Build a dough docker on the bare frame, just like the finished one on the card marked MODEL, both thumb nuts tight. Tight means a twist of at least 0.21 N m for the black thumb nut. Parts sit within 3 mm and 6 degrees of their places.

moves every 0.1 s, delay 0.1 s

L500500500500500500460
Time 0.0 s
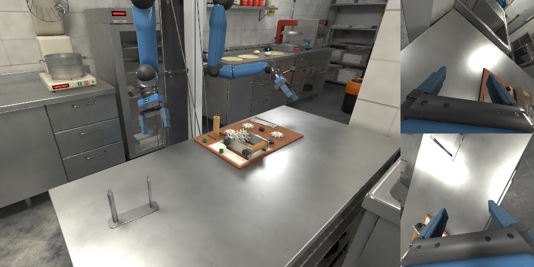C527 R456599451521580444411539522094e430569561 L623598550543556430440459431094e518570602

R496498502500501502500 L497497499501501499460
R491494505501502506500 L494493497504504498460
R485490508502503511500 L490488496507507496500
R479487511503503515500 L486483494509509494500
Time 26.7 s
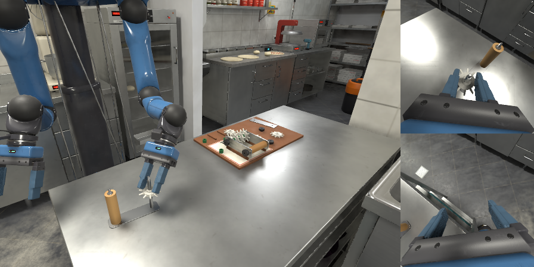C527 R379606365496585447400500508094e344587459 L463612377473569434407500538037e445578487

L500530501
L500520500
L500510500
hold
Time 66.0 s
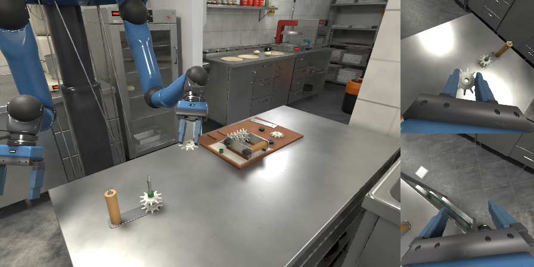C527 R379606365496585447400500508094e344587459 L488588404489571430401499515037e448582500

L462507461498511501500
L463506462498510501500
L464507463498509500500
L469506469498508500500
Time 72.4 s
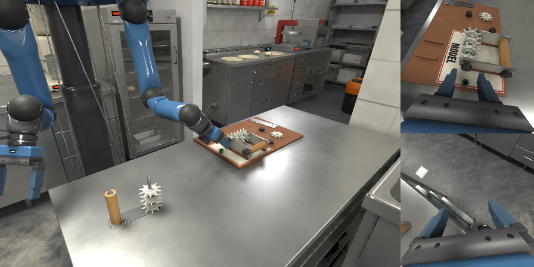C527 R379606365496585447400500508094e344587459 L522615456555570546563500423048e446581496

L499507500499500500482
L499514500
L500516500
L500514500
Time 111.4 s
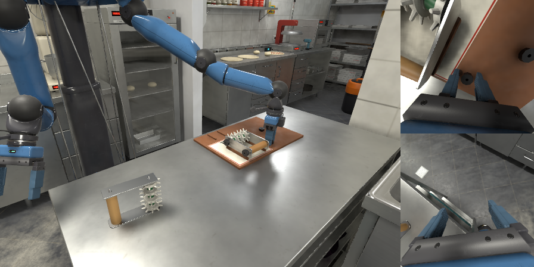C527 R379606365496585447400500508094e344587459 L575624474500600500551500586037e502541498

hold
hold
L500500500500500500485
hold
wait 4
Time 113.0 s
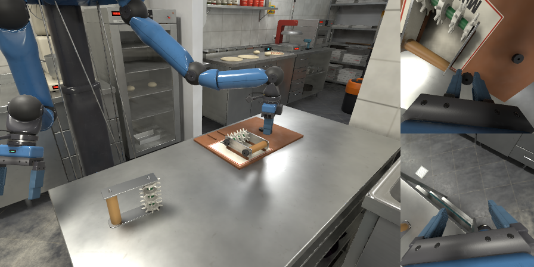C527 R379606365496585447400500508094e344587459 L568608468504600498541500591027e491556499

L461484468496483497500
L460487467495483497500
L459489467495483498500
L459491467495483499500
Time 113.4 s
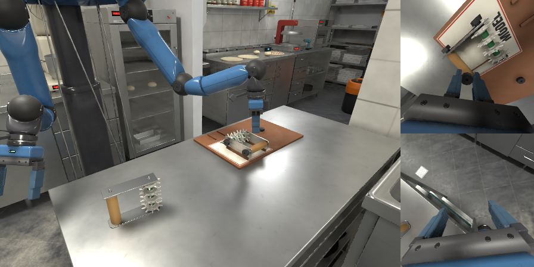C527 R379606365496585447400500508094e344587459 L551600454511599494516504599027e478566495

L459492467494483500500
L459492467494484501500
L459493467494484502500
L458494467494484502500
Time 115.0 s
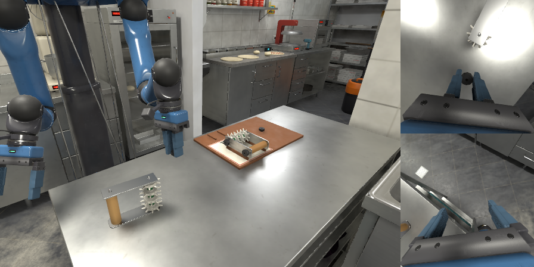C527 R379606365496585447400500508094e344587459 L478592394506599486422513562027e448567470

L458500469503484505500
L458500469503483504500
L458500470504483503500
L460502471505484502500
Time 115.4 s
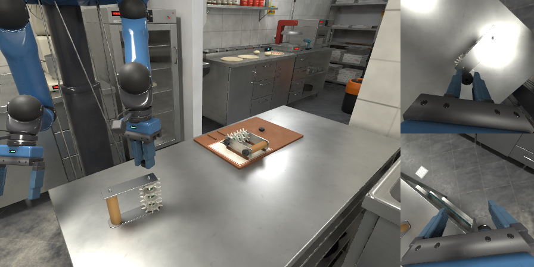C527 R379606365496585447400500508094e344587459 L459592380502600492409505540027e442558458

L464504473504485502500
L475506481502489501500
L487507490501493500500
L495504497
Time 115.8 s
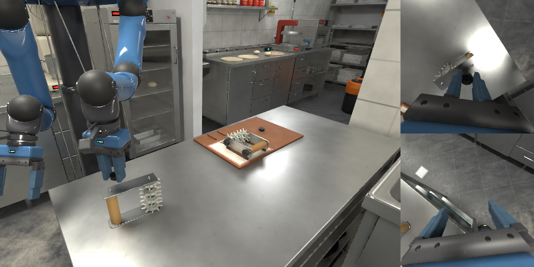C527 R379606365496585447400500508094e344587459 L444594368500600499402500520027e436546448

hold
hold
hold
L498502496
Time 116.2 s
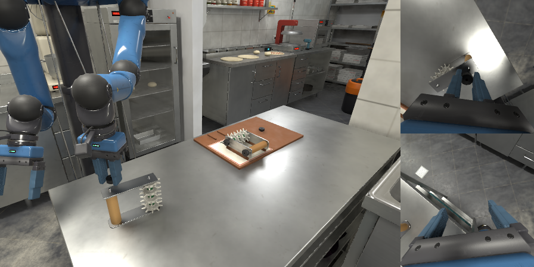C527 R379606365496585447400500508094e344587459 L443595368500600500401500517027e435545447

L497503492
L497503493
L498503496
L498503499
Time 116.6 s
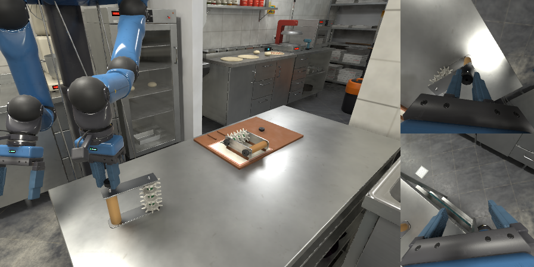C527 R379606365496585447400500508094e344587459 L442596365500600500401500517027e435541445

L499502499
L500503500
L500504500
L500505500
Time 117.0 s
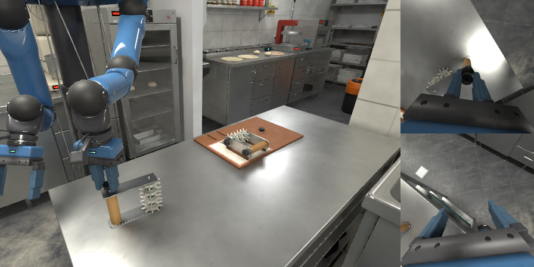C527 R379606365496585447400500508094e344587459 L442597365500600500401500517027e434541444

L500504500
hold
hold
R507501503499502497460 L499501501500525500500
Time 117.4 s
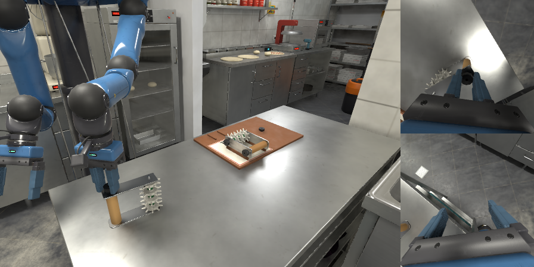C527 R379606365496585447400500508094e344587459 L442599364500600500401500517027e434540444

R515502506497504493460 L499501501500549500500
R522503509496506489460 L499501502500557500500
R527504511496508486500 L499501502500558500500
R530504511496508485500 L499501502500559500500
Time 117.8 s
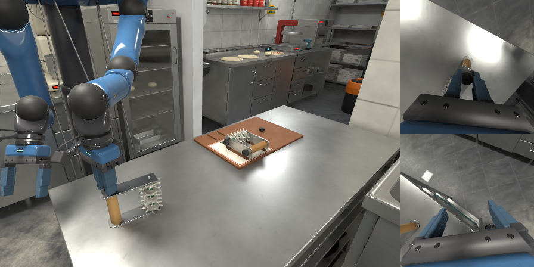C527 R385607367501583444401510514094e341586461 L441599365500600500428500569027e434541445

R530505511496508485460 L500501503500558500500
R530504512497508484460 L500501503500558500500
R529504512497507484460 L501501503500558500500
R529504512497507484464 L501501502500558500500
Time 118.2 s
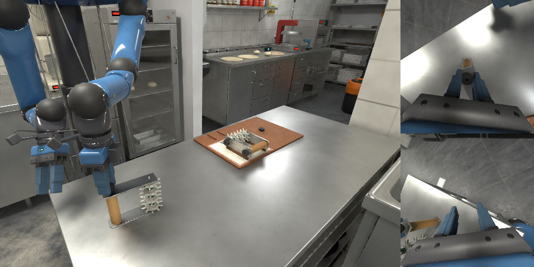C527 R398609373512578439409534525036e336585462 L441599366500600500509500600027e434542445

R530504512498507484500 L502501502500558500500
R530504512499507483500 L502501502500558500500
R529504512499506483500 L502501501500558500500
R529504512499506483500 L502501501500558500500
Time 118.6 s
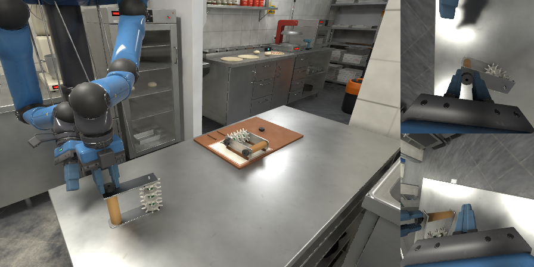C527 R411611378524572435424555533000e332585460 L441599366500600500583500556027e434543446

R529504512500506484500 L503501501500559500500
R530503512500506483500 L503501500500559500500
R530503512500505483500 L502501499500558500500
R529504512501505483500 L502501499500558500500
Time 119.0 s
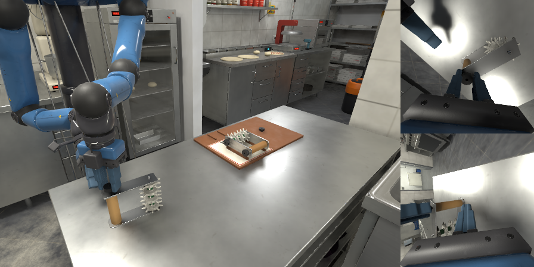C527 R424613384535564432444573540000e332585457 L442599367500600500595500470027e435543446

R528504511502505483500 L502501499500558500500
R524503510502503486500 L501501498500558500500
R518502508501502490500 L501501498500558500500
R509501504500501495500 L500501498500558500500
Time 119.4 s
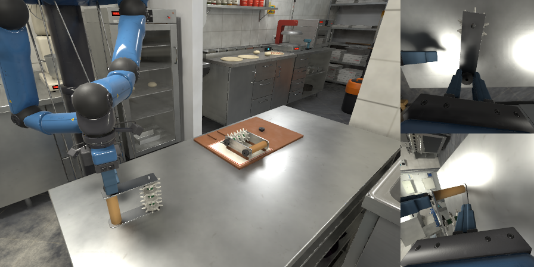C527 R436615389545556430465583545000e334586453 L443599366500600500536500407027e435542445

R502500501500500498500 L500501498500558500500
L499501498500558500500
L499501499500559500500
L498501499500558500500
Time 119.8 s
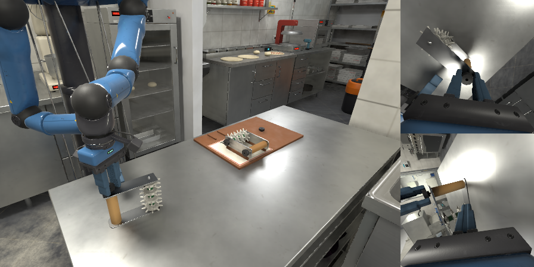C527 R438615390547554430470584545000e334586453 L443599365500600500450500413027e435541444

L498501499500554500500
L499501500500534500500
hold
hold
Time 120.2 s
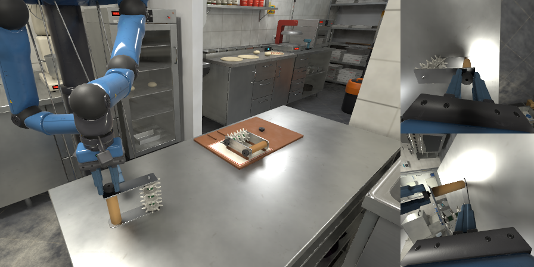C527 R438615390547554430470584545000e334586453 L442599365500600500406500466027e435540444

L500501500500500500500
hold
L500501500500500500515
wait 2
L500501500500499500500
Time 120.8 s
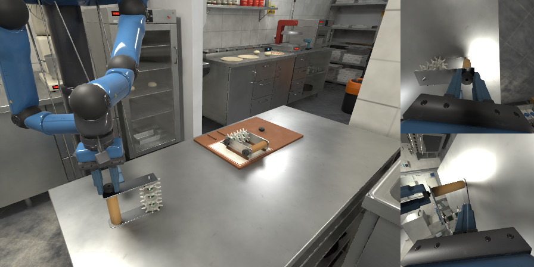C527 R438615390547554430470584545000e334586453 L442599365500600500404500471031e435540444

R501500499 L500499500500495500500
R504501494 L500499501500475500500
R507504489 L500499501500454500500
R510506484 L500500501500445500500
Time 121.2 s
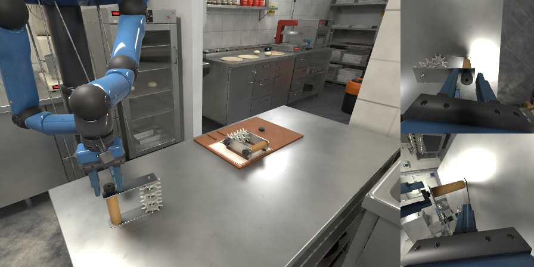C527 R439615389547554430470584545000e335586453 L442599365500600500411500455042e435540444

R513507481 L500500500500444500500
R513507479 L500500500500443500500
R513507479 L500499501500443500500
R513507479 L499499501500443500500
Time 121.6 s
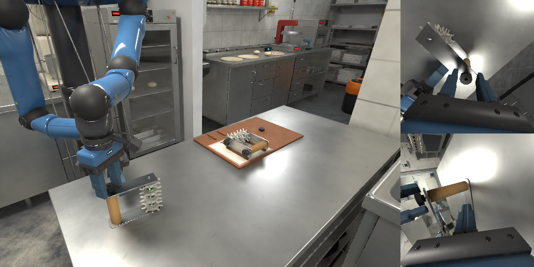C527 R444618381547554430470584545000e343587451 L442600365500600500476500403042e435541444

R513507480 L499500501500443500500
R510508485 L500500501500443500500
R506509491 L500500501500443500500
R502509496 L500500501500443500500
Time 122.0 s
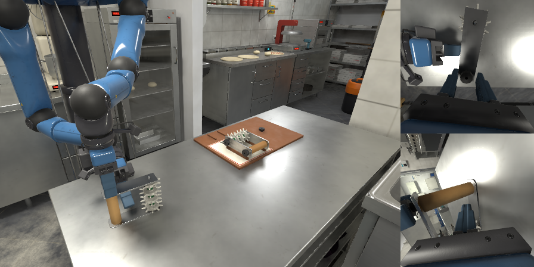C527 R450622372547554430470584545000e351587448 L442600365500600500559500419042e435541445

R501507499 L499500501500443500500
R500506500 L499499500500443500500
R500505500 L500499500500444500500
R500507500 L500500500500444500500
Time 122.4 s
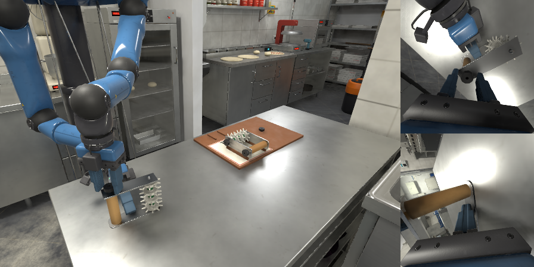C527 R451625371547554430470584545000e352587447 L442599365500600500600500494042e434542445

R500509500 L501501500500443500500
R500511500 L501501499500443501500
R500512500 L501501498500443501500
L502501498500443500500
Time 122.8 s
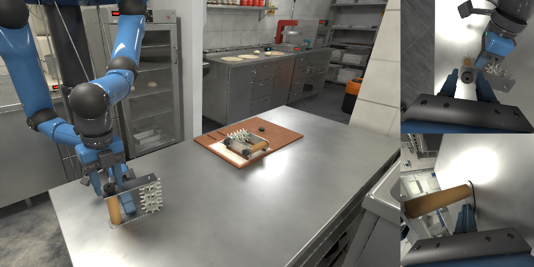C527 R451625371547552429471585544000e352587447 L441599366500600500569500572042e434542445

L502501498500443500500
L501501499500443500500
L501501499500444500500
L502501498500443501500
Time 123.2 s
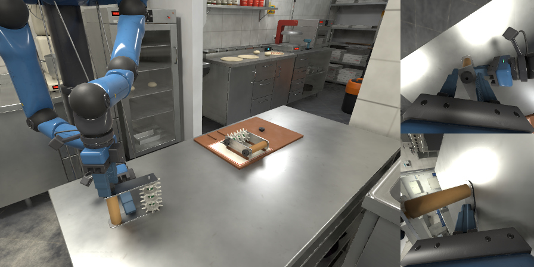C527 R451625371547552429471586543000e352587448 L441599366501600500488500599042e434542445

L502501498500447501500
L502501498500468500500
R500512500 L501501498500489500500
hold
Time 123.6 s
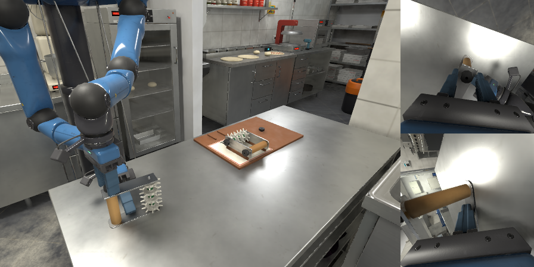C527 R451625371547552429471586543000e352587448 L442599366500600500426500568042e435542445

hold
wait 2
L502502498
L503502497
hold
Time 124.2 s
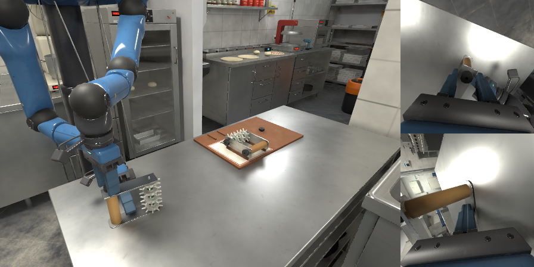C527 R451625371547552429471586543000e352587448 L442599366500600500425500566042e435542445

hold
L502501498500500500481
hold
hold
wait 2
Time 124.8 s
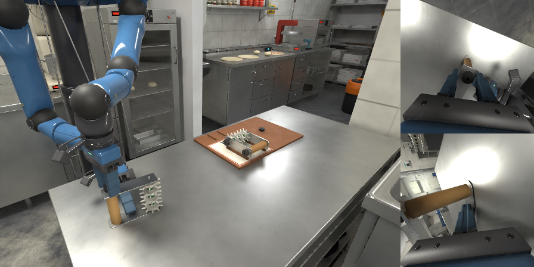C527 R451625371547552429471586543000e352587448 L442599365500600499425501566036e435541445

L502501498500500500495
hold
hold
hold
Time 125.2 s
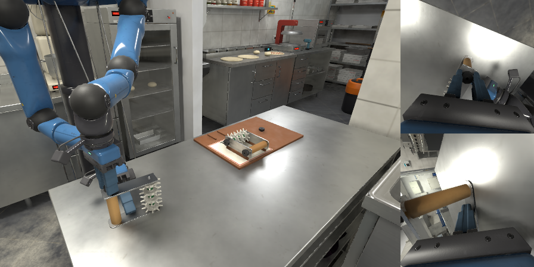C527 R451625371547552429471586543000e352587448 L442599365500600500425500567025e435541445

L502501498500517500500
L502501498500541500500
L502501498500554500500
L502501498500557500500
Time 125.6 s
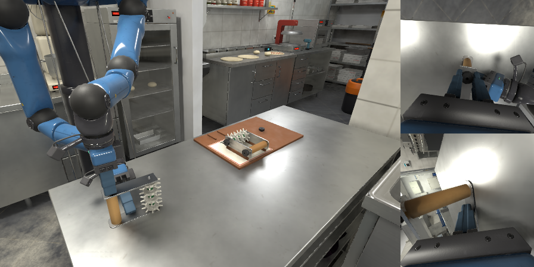C527 R451625371547552429471586543000e352587447 L442599365500600500458500591025e435541445

L502501498500557500500
L502501498500558500500
L502501497500558500500
L502501497500557500500
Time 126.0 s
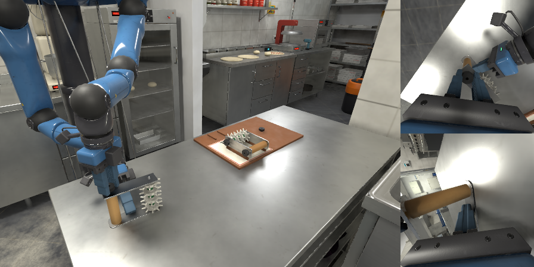C527 R451625371547552429471586543000e352587447 L442600366500600500542500591025e435541445

L502501497500557500500
L502501497500557500500
L502501497500557500500
L502501497500558500500
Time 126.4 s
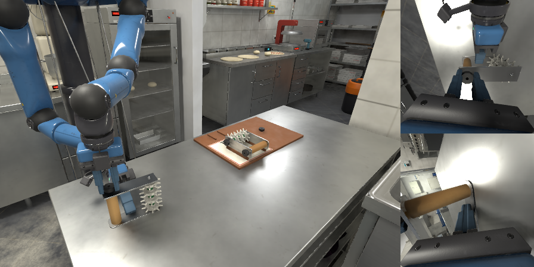C527 R451625371547552429471586543000e352587447 L442600366500600500597500526025e435541445

L502501497500558500500
L502501497500557500500
L502501497500557500500
L501501497500557500500
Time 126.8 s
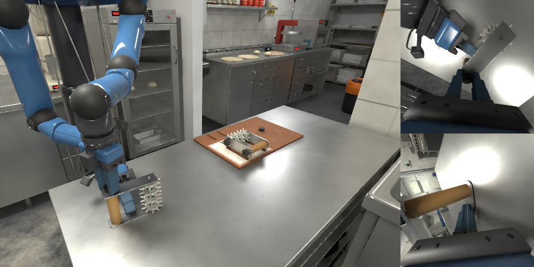C527 R451625371547552429471586543000e352587447 L442600366500600500582500442025e435541444

L501501497500557500500
L501501497500558500500
L501501497500558500500
L501501497500557501500
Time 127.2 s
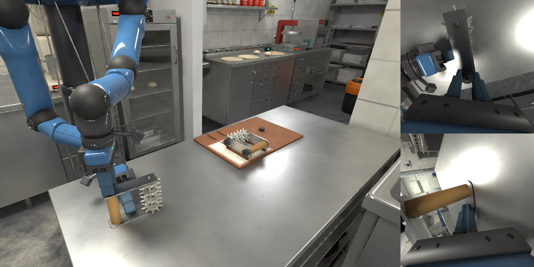C527 R451625371547552429471586543000e352587448 L442600366500600500508500400025e435541444

L501501497500557501500
L501501498500557500500
L501501498500557500500
L501501498500556500500
